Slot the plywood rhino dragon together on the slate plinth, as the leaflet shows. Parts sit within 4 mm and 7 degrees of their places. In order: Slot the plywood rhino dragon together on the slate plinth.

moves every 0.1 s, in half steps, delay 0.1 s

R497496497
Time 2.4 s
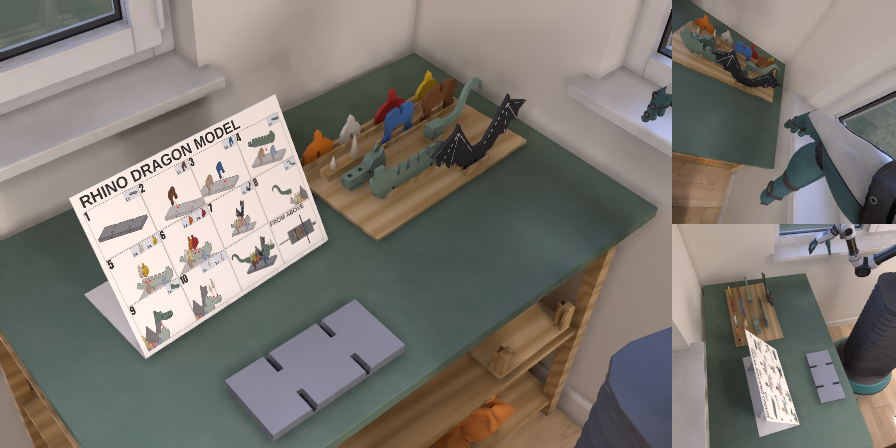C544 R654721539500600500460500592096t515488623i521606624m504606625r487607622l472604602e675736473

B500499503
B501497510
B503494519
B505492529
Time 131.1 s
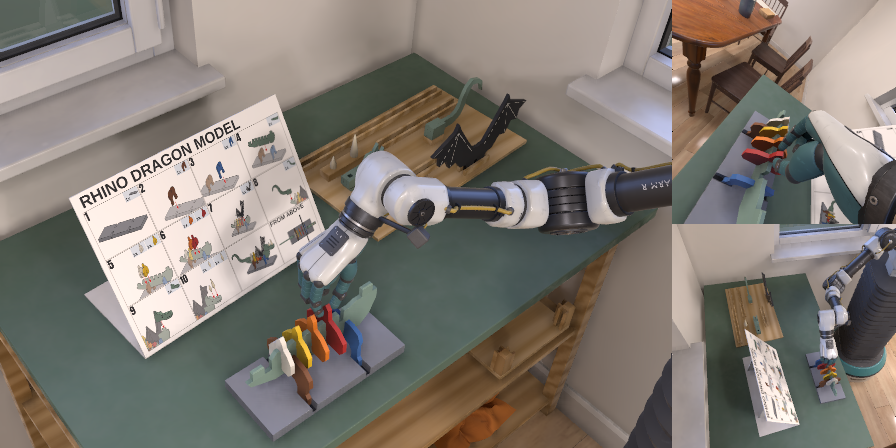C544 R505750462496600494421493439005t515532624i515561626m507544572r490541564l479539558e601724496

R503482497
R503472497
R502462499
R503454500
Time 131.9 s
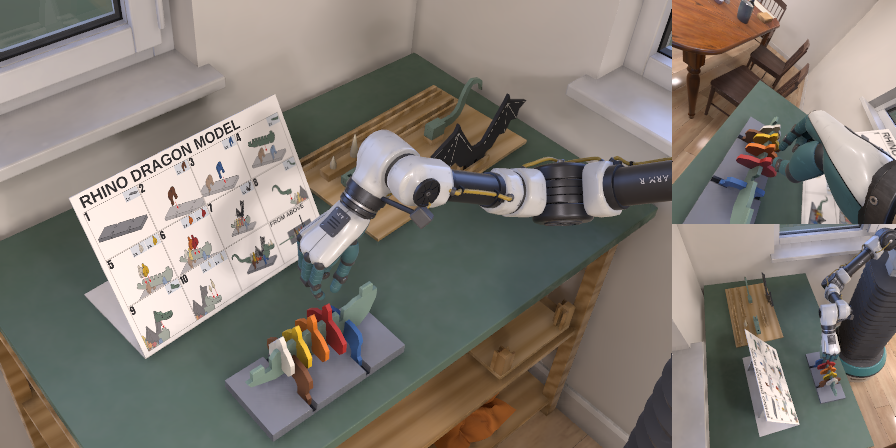C544 R505739462496600494421493439004t515533624i516561625m507544574r490541566l478539559e598720497

R502486499
hold
hold
hold
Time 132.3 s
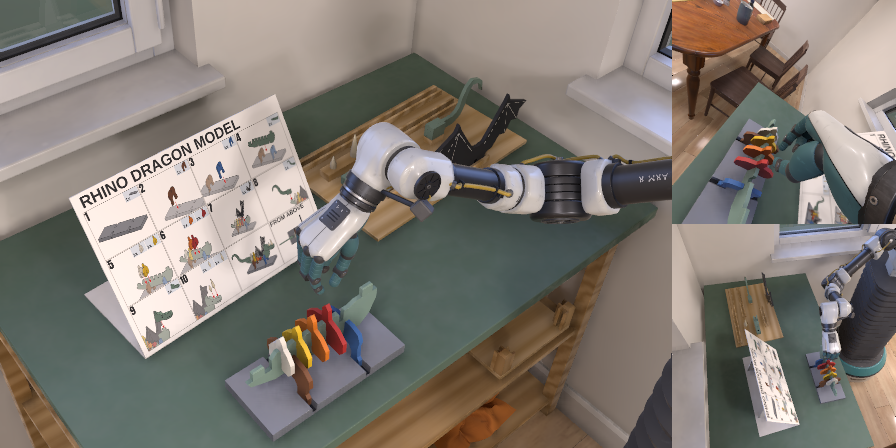C544 R505737462496600494421493439004t515533624i516561625m507544574r490541566l478539559e598719497

B500500496
B500500486
B500500472
R504496499 B500500457
B500500445
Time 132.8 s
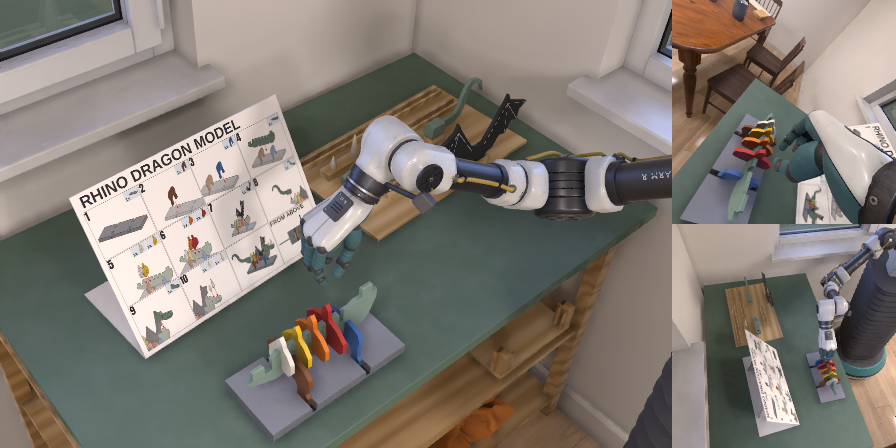C544 R507737469496600495418493443004t515533624i516561625m507544574r490541566l478539559e601719500

B500500436
B500500430
B500500429
B500500430
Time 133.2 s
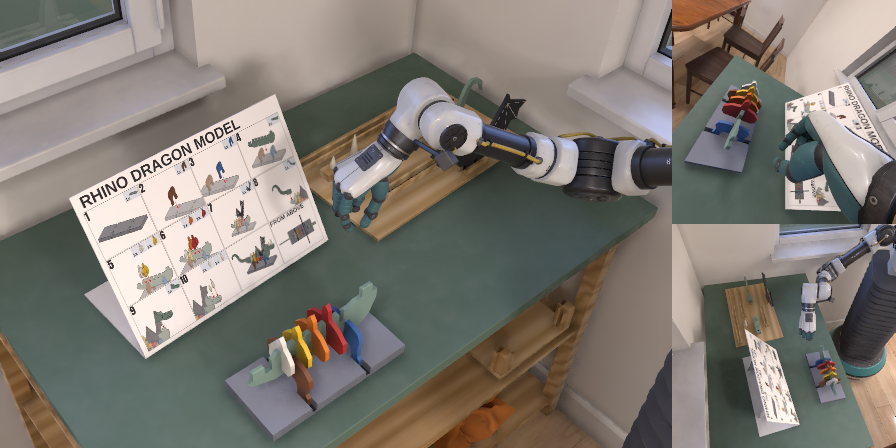C544 R522737503494600496408493461004t515533624i516561625m507544574r490541566l478539559e623719516

B500500435
B500500443
B500500455
B500500469
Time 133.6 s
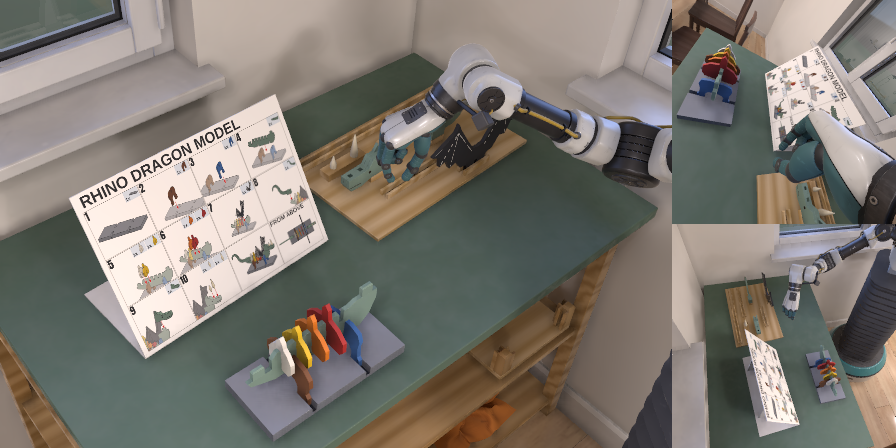C544 R538737528494600496403493477004t515533624i516561625m507544574r490541566l478539559e637719522

B500500484
hold
hold
hold
